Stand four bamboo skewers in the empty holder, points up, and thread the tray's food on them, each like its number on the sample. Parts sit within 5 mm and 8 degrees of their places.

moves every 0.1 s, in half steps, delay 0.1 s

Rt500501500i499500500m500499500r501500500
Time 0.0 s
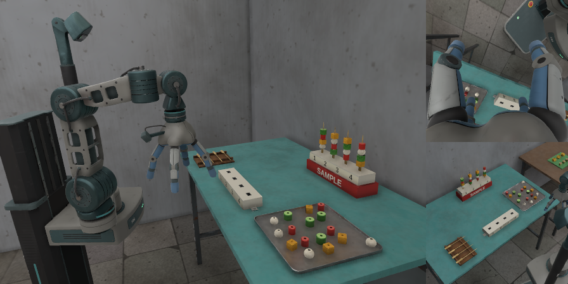C517 R470587448500600500507500600160t500407658i593500658m500593658r407500658e402531452

Rt500508501i498500500m500498500r502500500
Rt500529507i481500506m500481506r519500506
Rt500534506
Rt500534503i481500505m500481505r519500505
Rt500534499i482500503m500481503r519500503
Rt500533495i486500501m500481502r519500502
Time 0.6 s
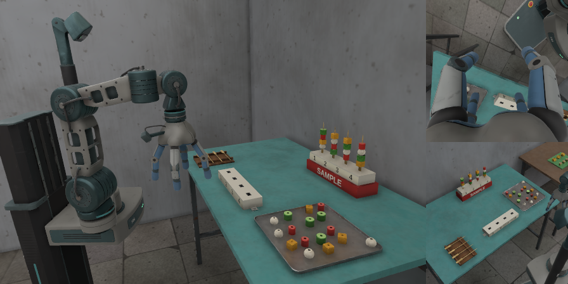C517 R470587448500600500507500600116t500441664i576500663m500576663r424500663e402531452

Rt500526494i488500500m500481501r519500501
Ri491500500m500481500r519500500
Ri491500499m500481499r519500499
Ri492500499m500481498r519500498
Ri493500499m500483497r519500497
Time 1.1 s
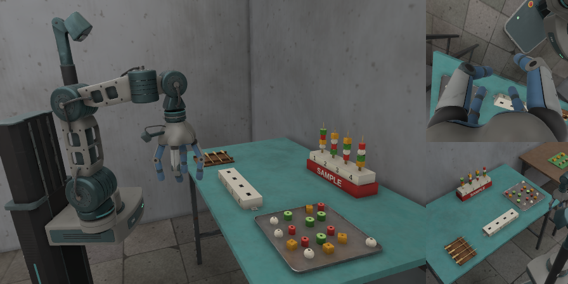C517 R470587448500600500507500600058t500475658i560500664m500552665r448500665e402531452

Ri493500498m500486497r518500496
Ri493500498m500490497r518500495
R500494500i494500498m500492497r518500494
R500482500i494500498m500494497r517500493e500482500
R500466500i494500498m500495497r517500492e500464500
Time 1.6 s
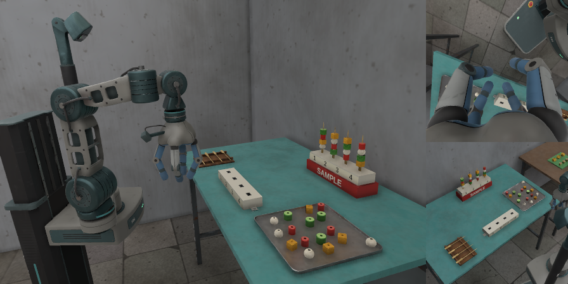C517 R470586448500600500507500600035t500476657i548500661m500529661r478500659e401531452

R500450500i494500498r516500492e499454502
R500442500i494500497r516500490e496454503
R500444500r515500490e497454501
R500450500r514500489e500456500
R500454500r513500488e503456499
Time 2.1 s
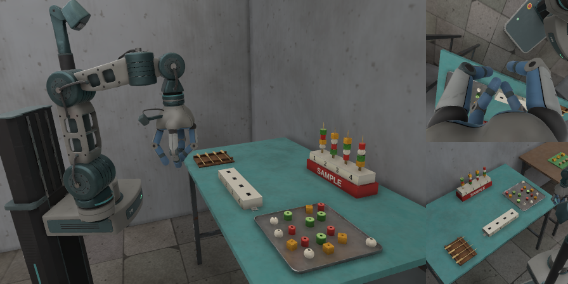C517 R470575448500600499507501600030t500476657i540500658m500524658r499500648e401519452

R500462500r513500488e505456498
R500476500r512500487e505468498
Rr510500488
Rr506500490
Rr504500492
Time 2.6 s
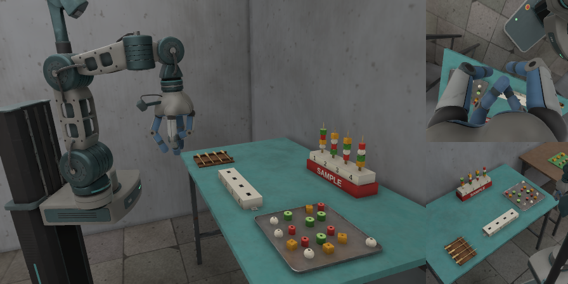C517 R470566448500600500507500600030t500476657i539500657m500524658r519500630e401510452

Rr502500493
Rr502500493
Rr501500494 B500500504
Rr501500494 B500500514
Rr501500494 B500500529
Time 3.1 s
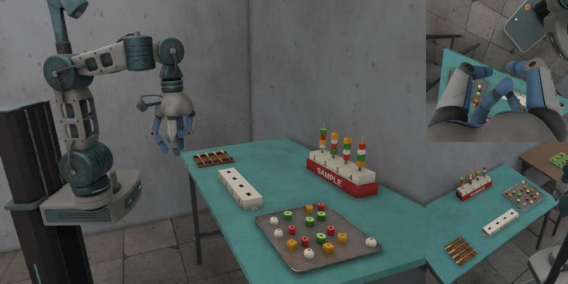C517 R470566448500600500507500600030t500476657i539500657m500524658r524500619e402510452

R501500503r501500494 B500500544
Rr500500494 B500500556
R501500503r500500494 B500500565
Rr500500494 B500500570
Rr500500494 B500500572
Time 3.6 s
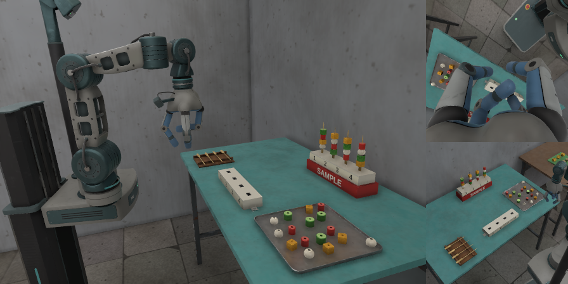C517 R477567465500600500490500599030t500476657i539500657m500524658r525500610e408510458

Rr500500494 B500500570
Rr499500494 B500500565
Rr499500494 B500500556
Rr499500495 B500500545
B500500532
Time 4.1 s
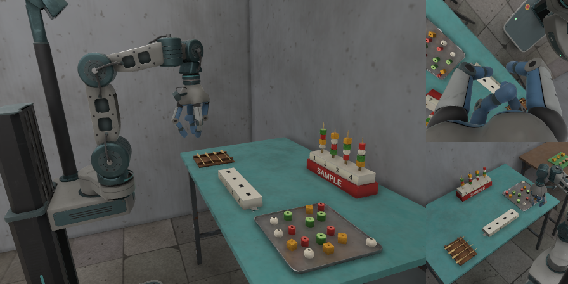C517 R480566493500600500465500594030t500476657i539500657m500524658r524500601e416510468

B500500517
R499500497 B503500504
B509500499
B513500499
R504502502 B509500499
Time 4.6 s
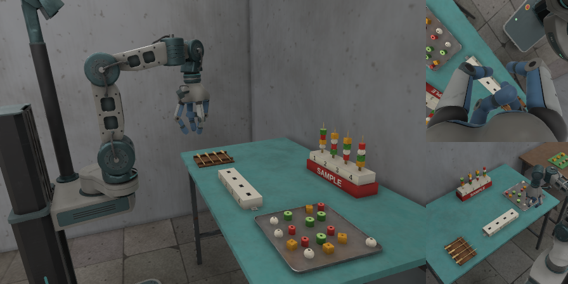C517 R481566500500600500459500591030t500476657i539500657m500524658r523500598e419510471

B504500500
B504500500
hold
hold
hold
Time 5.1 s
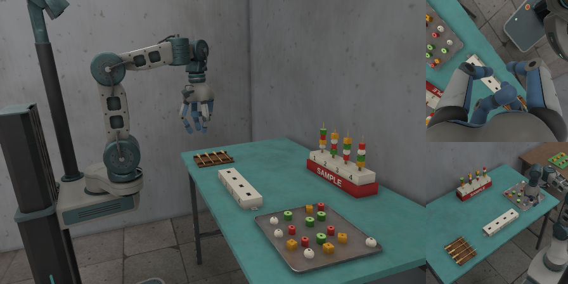C517 R485567501500600500459500591030t500476657i539500657m500524658r523500598e422510472

hold
hold
Ri492500501
Ri493500502
Ri483500494
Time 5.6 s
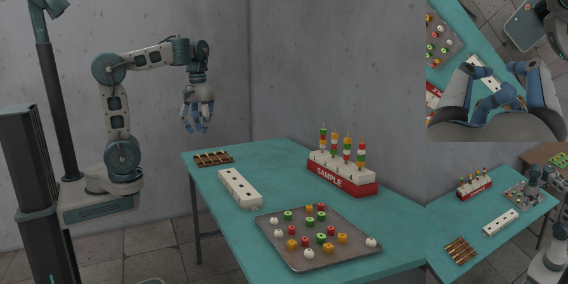C517 R485566501500600500459500591030t500476657i538500658m500524658r523500598e422510472

Ri483500494
Ri483500493
Ri484500492
Ri485500491
Ri485500491
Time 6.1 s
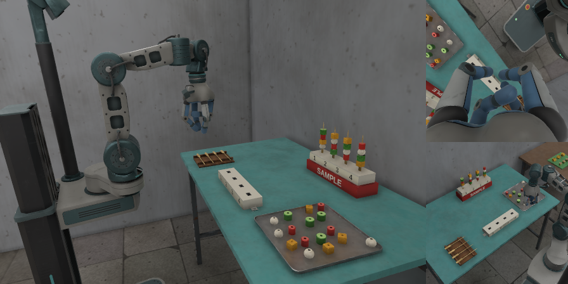C517 R485566501500600500459500591030t500476657i516500651m500524658r523500598e422510472

Ri487500492
Ri489500493
Ri489500493
Ri490500493
R501500503i490500493
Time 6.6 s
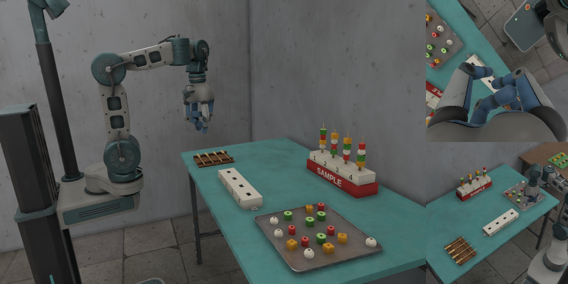C517 R485566501500600500459500591030t500476657i497500640m500524658r523500598e422510472

R502504514i491500494e484502532
R501512530500498500500e474506556
R496520552500494500500e483506552
R494524573504486500500
R498532589506478501500
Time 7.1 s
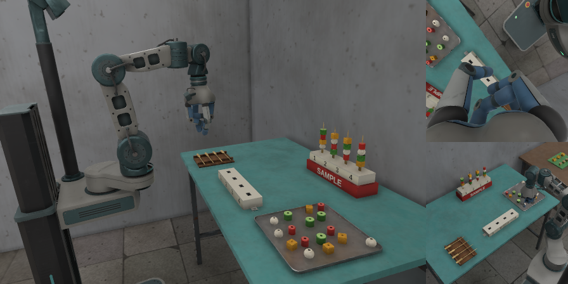C517 R485570507500600501458499591030t500476657i487500634m500524658r523500598e419511480

R500540603510472503500
R500544607513466502500
R499544605513464500500
R498544602514464498500
R499544605514464498500
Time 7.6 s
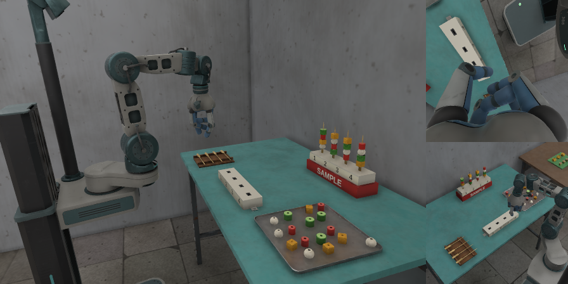C517 R484580533497600508436492576030t500476657i487500634m500524658r523500598e428510488

R499544605514464498500
R499542605515466496500
R499542605516466495500
R500542603516464495500
R502544604516464495500
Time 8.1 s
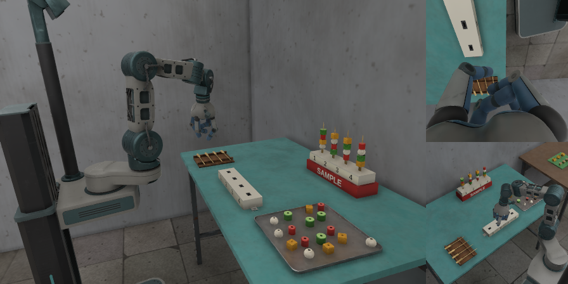C517 R483591561494598519415485550030t500476657i487500634m500524658r523500598e438511500

R501544606516466495500
R499544605517466493500
R499542605517466493500
R499542605518466491500
R501544606518468491500
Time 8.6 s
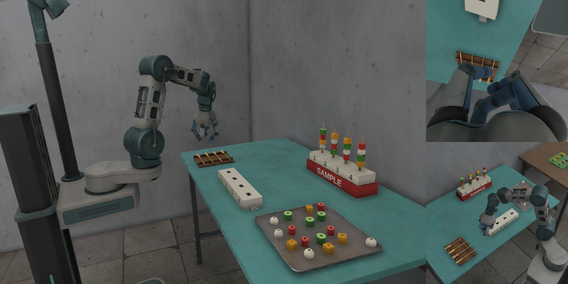C517 R483603589491595529403485519030t500476657i487500634m500524658r523500598e449515517

R502544604519468489500
R502542604517468488500
R500542603517468488500
R499544605517470488500
R500548598514474489500
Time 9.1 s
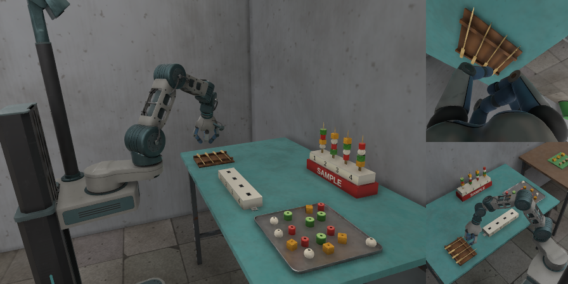C517 R483614617488591540401493487030t500476657i487500634m500524658r523500598e457524537

R502556584511484492500
R502560564507492495500
R503554535
R503540513503500499500
R502520501
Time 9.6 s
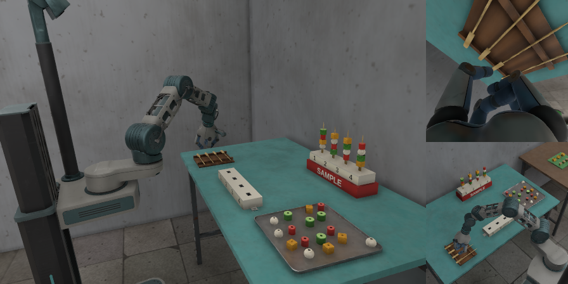C517 R482628636487589544404500473030t500476657i487500634m500524658r523500598e462536553

hold
R500500500
hold
hold
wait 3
R500512500
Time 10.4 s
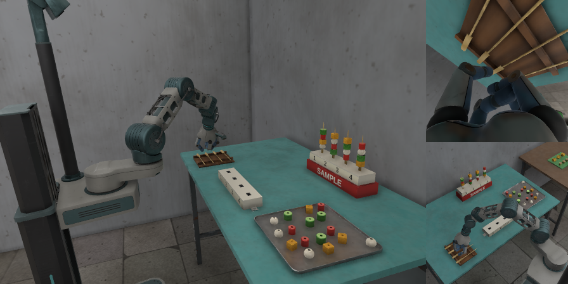C517 R482631637487588545404500473030t500476657i487500634m500524658r523500598e462537553

R502526501
R502534501
R502532501
R501526498
R501520498
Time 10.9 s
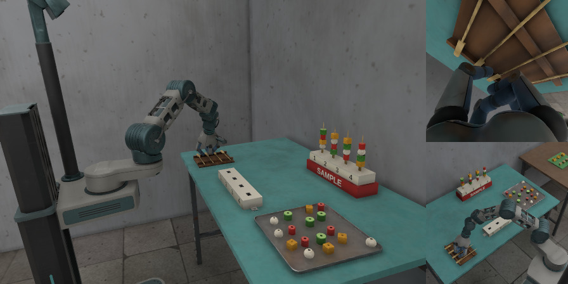C517 R483638637487588545404500473030t500476657i487500634m500524658r523500598e464540555

R500512500
hold
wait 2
Rt500510500m500493501
hold
Rt500509500m500493501
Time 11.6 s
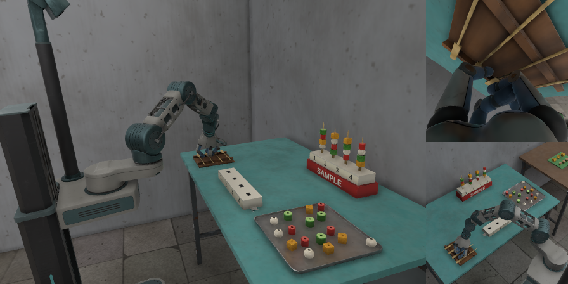C517 R483640637487588545404500473027t500477658i487500634m500523658r523500598e464542556

Rm500491499
hold
Rm500495499
Rm500494498
Rt500502499m500492497
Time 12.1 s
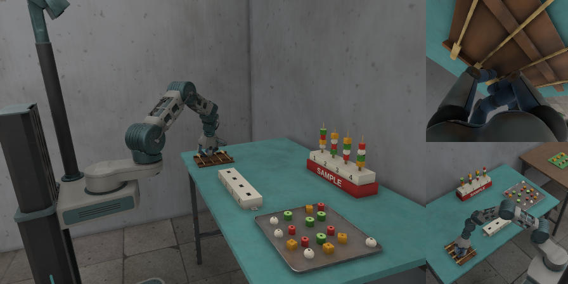C517 R483640637487588545404500473010t500486658i487500634m500514659r523500598e464542556

Rm500490496
Rt500503498m500490495
Rt500505498
Rt500507497m500491495
R500496500
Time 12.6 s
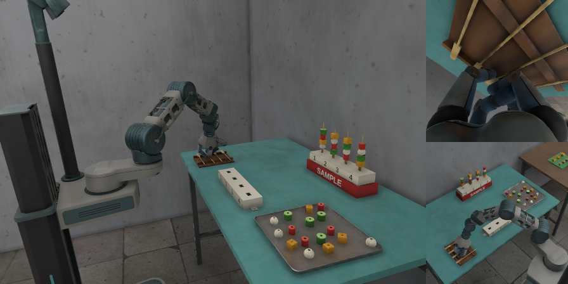C517 R483640637487588545404500473008t500484658i487500634m500511658r523500598e464541556

R501474498
R502448496
R506422479499508502500
R512408459497520505500
R515420443497540510500
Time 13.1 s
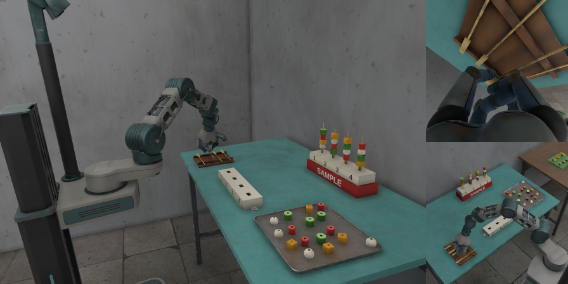C517 R483630635488588545403500475008t500485658i487500634m500512658r523500598e462536552

R518446437495556513500
R517466439496562516500
R515472443499562515500
R515476443499564515500
R515478443502564514500
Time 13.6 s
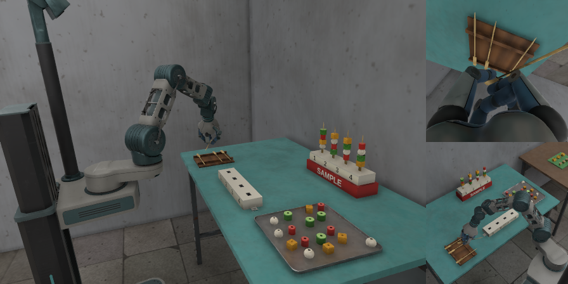C517 R488616620500588547403488523008t500485658i487500634m500512658r523500598e456522537

R515482443504562515500
R516482441506562514500e476480450
R518484442506562514500
R516486441509562513500
R515490443511562514500
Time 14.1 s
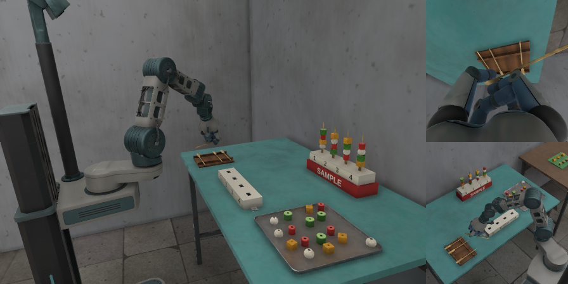C517 R493611604515587546434474571008t500485658i487500634m500512658r523500598e449516524

R516492441513562513500
R518494442515562514500
R516496441518560513500
R517498439520560514500
R517500439521560513500
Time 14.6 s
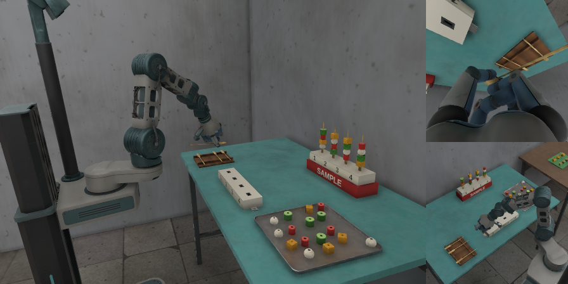C517 R497609590529585545481459589008t500485658i487500634m500512658r523500598e442512513

R518502442521560513500
R516504441523558512500
R517504439526558511500e488498467
R517506439528558512500e494500463
R516506441530556511500e498500463
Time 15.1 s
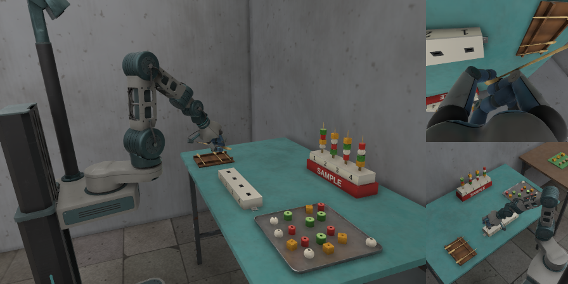C517 R503609572545579542538441572008t500485658i487500634m500512658r523500598e437511504

R516506441532554512500e500500464
R516506441533554510500e500502469
R516506441535554511500e499504470
R516506441538552510500e498504472
R517506439538552508500e498506477
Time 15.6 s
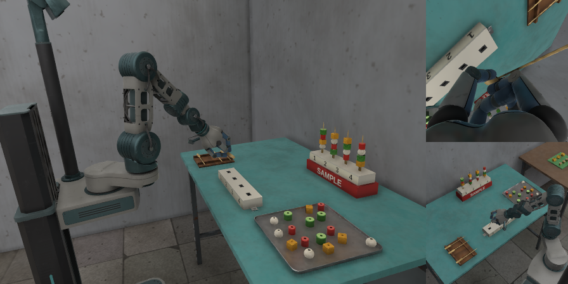C517 R508610556557572538570432524008t500485658i487500634m500512658r523500598e437511495

R517506439538552508500e497508479
R518506442541550507500e496510478
R517506439544548506500e496512480
R516506441544548506500
R516506441546546507500
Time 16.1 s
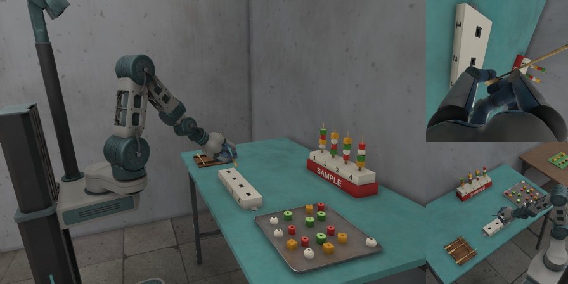C517 R513612540569564534572440465008t500485658i487500634m500512658r523500598e436513489

R518508442546544505500
R517508439547544504500
R519506440549542505500
R518508437550542503500
R521510432550540503500
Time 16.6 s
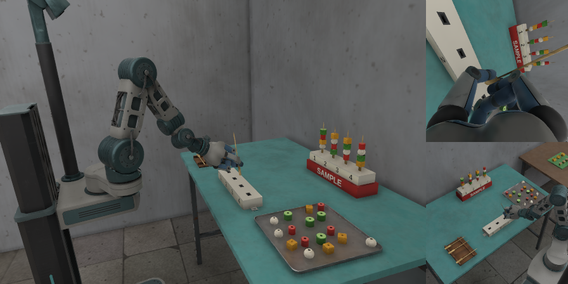C517 R518613524579554530551470419008t500485658i487500634m500512658r523500598e438515488

R523518429542532501500
R523528424533524501500
R517538444518514500500
R510540467507504499500
R504526488
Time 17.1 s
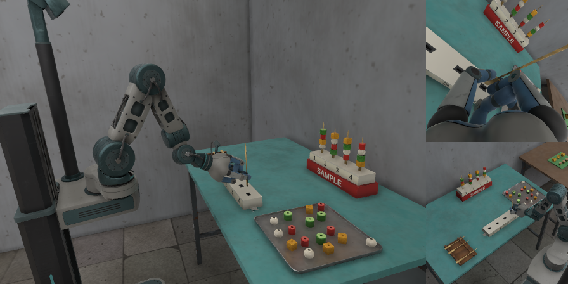C517 R523618507585546525528500404008t500485658i487500634m500512658r523500598e447521485

R500510496500500500500
R500500500
hold
hold
hold
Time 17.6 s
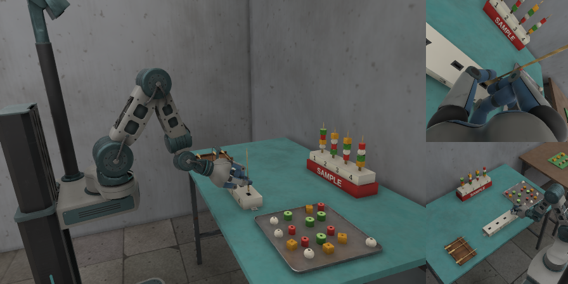C517 R524622505585546525528502404008t500485658i487500634m500512658r523500598e450524485

hold
hold
R498510499501498503500
R499516502500494504500
R499518502
R499518502e504518496
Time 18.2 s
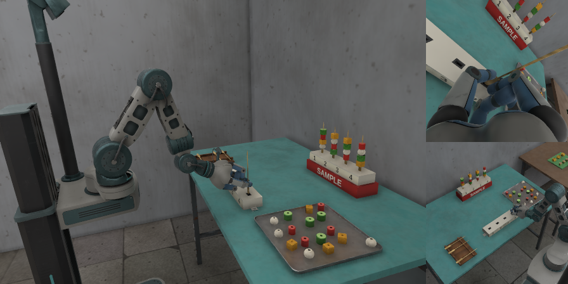C517 R524625505584547527530502404008t500485658i487500634m500512658r523500598e451524483

R498524504
R498528499
R500530500
R502528501
R500516500
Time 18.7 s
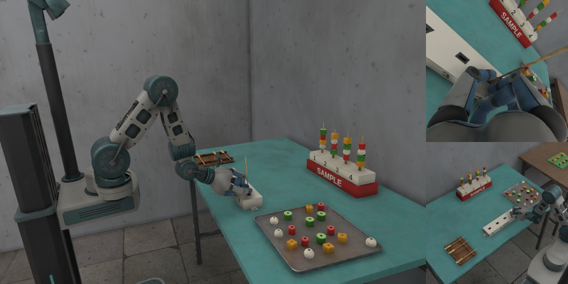C517 R524632505584547527530502405008t500485658i487500634m500512658r523500598e455530484

Re475512483
Re470506480
Re470506480
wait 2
Rt500489500m500507500
Rt500490498
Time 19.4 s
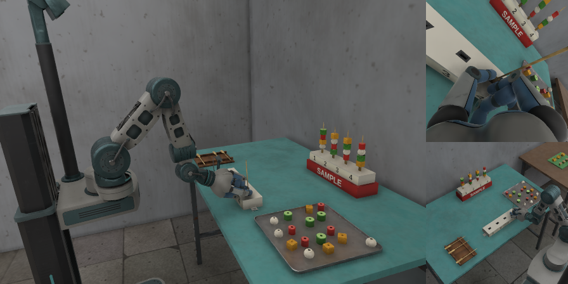C517 R524633505584547527530502405008t500485658i487500634m500512658r523500598e457531485

Rt500490498m500507500
Rt500492499m500507500
Rt500498501m500507500
Rt500501502
Rt500503501m500503500
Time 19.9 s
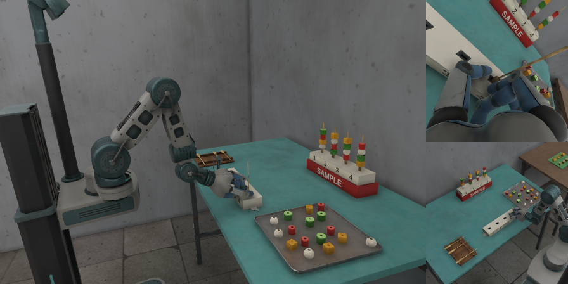C517 R524633505584547527530502405030t500473656i487500634m500521658r523500598e457531485

hold
hold
hold
hold
hold
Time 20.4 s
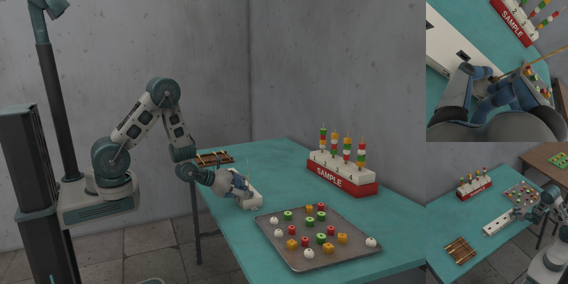C517 R524633505584547527530502405030t500475657i487500634m500524658r523500598e457531485

hold
hold
hold
hold
hold
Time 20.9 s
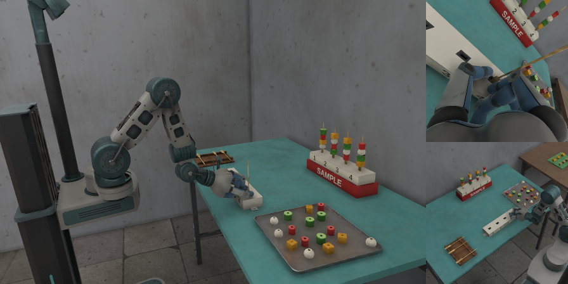C517 R524633505584547527530502405030t500475657i487500634m500524658r523500598e457531485

hold
hold
hold
hold
hold
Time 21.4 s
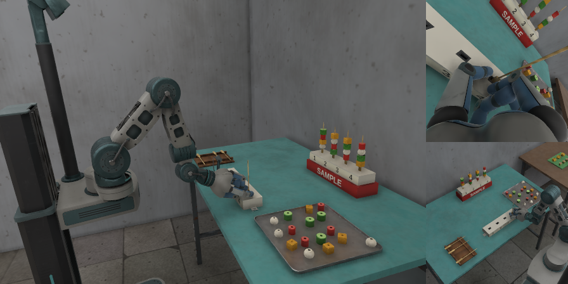C517 R524633505584547527530502405030t500475657i487500634m500524658r523500598e457531485

R479488494
R454476493
R437466509498498499500
R434462534492494498500e373480494
R452470561477482497500e378484484
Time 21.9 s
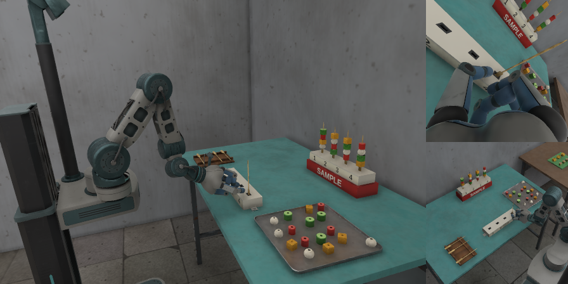C517 R514628506583548528532501405030t500475657i487500634m500524658r523500598e450528488

R468482580459470497500
R491498585450462497500
R499498573451458495500e503482517
R493496559452456494500e502484505
R493496559452456494500
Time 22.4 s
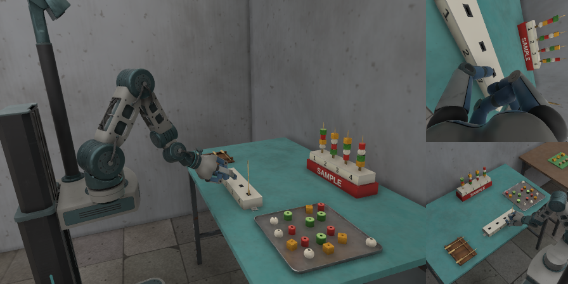C517 R508625525576556533557466425030t500475657i487500634m500524658r523500598e434524490

R494498562452454494500
R495496563454454493500
R494498560456452494500
R494498560457452492500
R494498560460450491500
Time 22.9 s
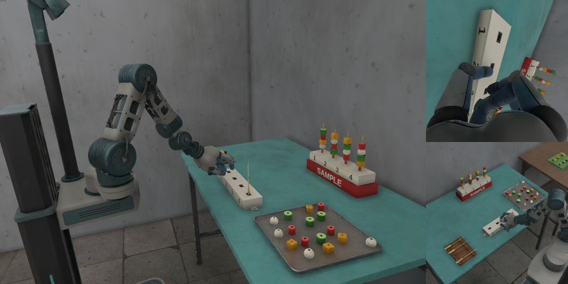C517 R506625541566566537575439476030t500475657i487500634m500524658r523500598e437520493

R494496562460448491500
R494496560462448490500
R494496560462446490500
R494498560465446489500
R494498562468444488500
